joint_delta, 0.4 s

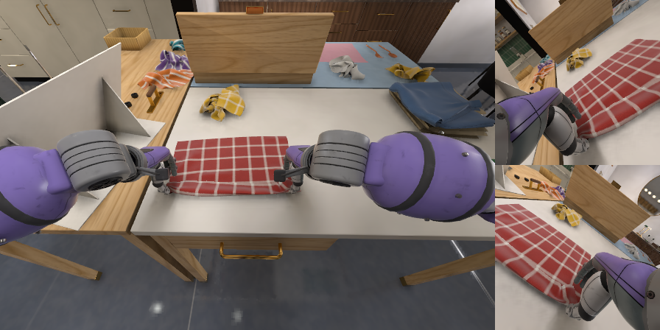R joints 91 49 -76 130 33 -86 75, 466 -112 851, 0 0 -100, 100 5 0, 40, tips 15 19 124, 21 74 125, 4 74 125, -13 75 122. L joints 75 62 -58 132 36 -80 66, 463 200 852, 0 0 -100, -100 -2 0, 39, tips 15 -20 124, 21 -74 125, 4 -75 125, -13 -74 122. Torso joints 375. Base. Head 0 50. Camera 180 0 1249, 64 0 -77, 0 -100 0

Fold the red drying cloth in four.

R525452496401509537474506t500497500i500503500m500503500r500503500 L523438499427490489483506t500503500i500497500m500497500r500497500 E501499
